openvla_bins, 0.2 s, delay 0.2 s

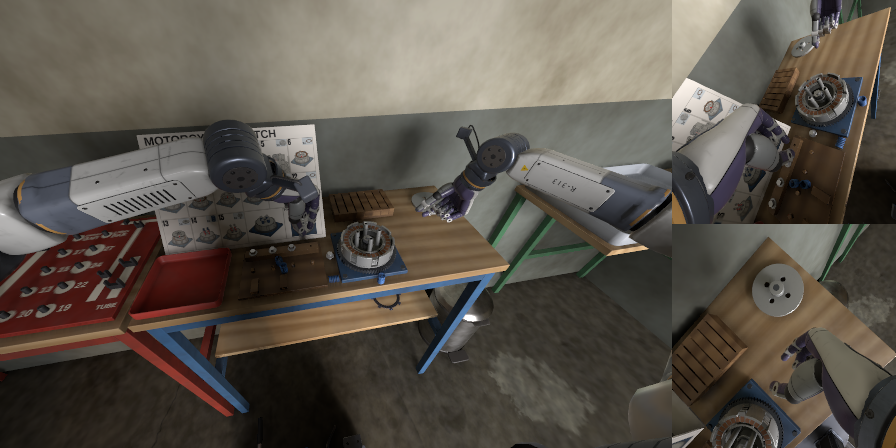R 240 -36 638, -76 48 44, 59 23 77, 23, tips 15 20 125, 15 73 126, 6 44 74, -10 40 66, -21 39 60. L -64 7 497, 0 76 65, -53 56 -64, 2, tips 15 -34 125, 16 -59 126, 7 -44 74, -10 -40 66, -22 -39 60. Base. Camera 1307, 0 -76 -65

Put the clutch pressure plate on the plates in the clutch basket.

141 115 147 142 126 82 62 128 128 128 128 128 128 128 128 128 128 128 128 128 128 128 128 128 128 128 128 128 5 128 128 128 128 128 128 128 128 128 128 128 128 128 128 128 128 128 128
